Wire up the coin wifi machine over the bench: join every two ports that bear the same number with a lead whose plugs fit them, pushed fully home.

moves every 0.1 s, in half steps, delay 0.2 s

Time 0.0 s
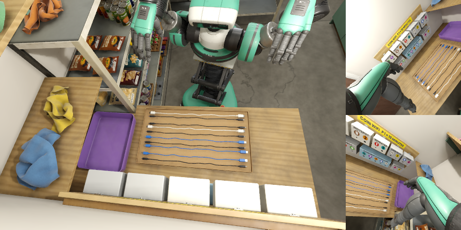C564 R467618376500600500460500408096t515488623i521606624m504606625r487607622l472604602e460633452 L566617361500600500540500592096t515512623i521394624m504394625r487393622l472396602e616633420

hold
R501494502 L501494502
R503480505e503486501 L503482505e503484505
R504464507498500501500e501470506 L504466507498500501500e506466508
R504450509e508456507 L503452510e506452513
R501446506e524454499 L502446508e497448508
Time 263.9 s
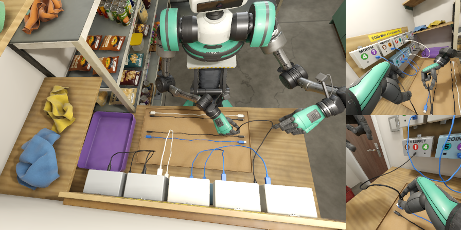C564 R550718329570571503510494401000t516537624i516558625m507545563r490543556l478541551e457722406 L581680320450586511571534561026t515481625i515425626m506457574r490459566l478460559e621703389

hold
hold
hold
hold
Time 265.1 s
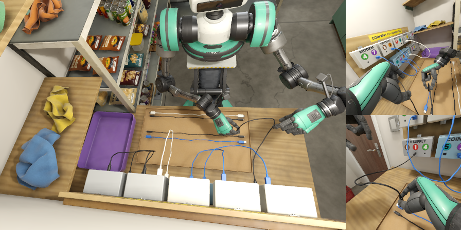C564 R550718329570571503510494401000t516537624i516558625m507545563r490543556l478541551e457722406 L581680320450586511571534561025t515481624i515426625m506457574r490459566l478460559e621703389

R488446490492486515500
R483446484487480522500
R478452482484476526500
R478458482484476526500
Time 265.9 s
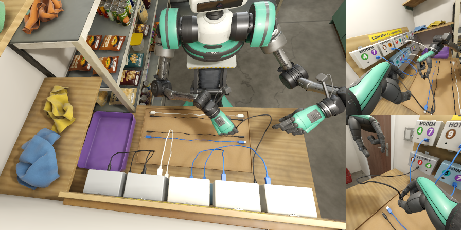C564 R543703325550586504534485407000t516537624i516558625m507545563r490543556l478541551e453710391 L581680320450586511571534561025t515481624i515426625m506457574r490459566l478460559e621703389

R471466478483476524500
R471464478483476524500
R471464478484476526500
R471464477484476526500
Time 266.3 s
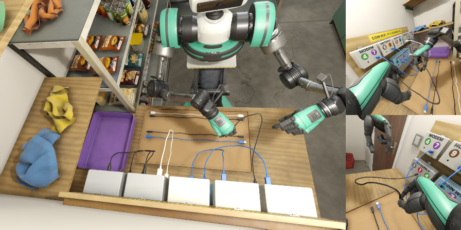C564 R537696320532595500553482417000t516537624i516558625m507545563r490543556l478541551e451701383 L581680320450586511571534561025t515481624i515426625m506457574r490459566l478460559e621703389

R468466476484476526500
R467466474482476527500
R467466474482476527500
R467466474484476526500
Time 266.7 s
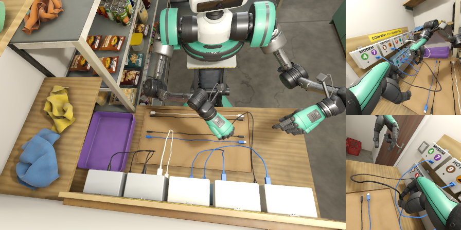C564 R530689315515599492570484430000t516537624i516558625m507545563r490543556l478541551e449691378 L581680320450586511571534561025t515481624i515426625m506457574r490459566l478460559e621703389

R467466474484476526500
R468466471484476526500
R468470471484476526500
R471472472484476526500
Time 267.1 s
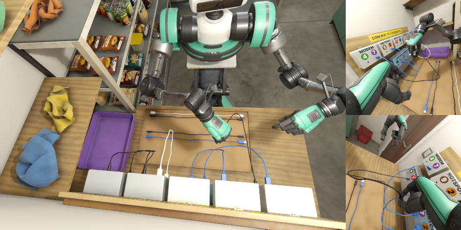C564 R522682309498598481584491446000t516537624i516558625m507545563r490543556l478541551e449682374 L581680320450586511571534561025t515481624i515426625m506457574r490459566l478460559e621703389

R471472472484476526500
R471472472484476526500
R471476472484476526500
R472478471482476527500
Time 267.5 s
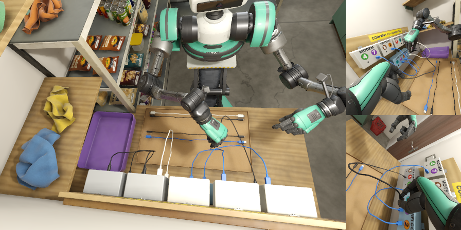C564 R515676302484593467592503462000t516537624i516558625m507545563r490543556l478541551e449674372 L581680320450586511571534561025t515481624i515426625m506457574r490459566l478460559e621703389

R473478473481476525500
R475480472483476524500
R476480470484476526500
R476480465484476526500
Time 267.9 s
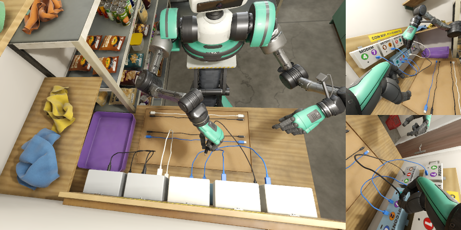C564 R509670295474584452596517477000t516537624i516558625m507545563r490543556l478541551e448668371 L581680320450586511571534561025t515481624i515426625m506457574r490459566l478460559e621703389

R477482453485478523500
R476486443487480522500
R484492445489486514500
R492496457495494507500t501512496i502487495
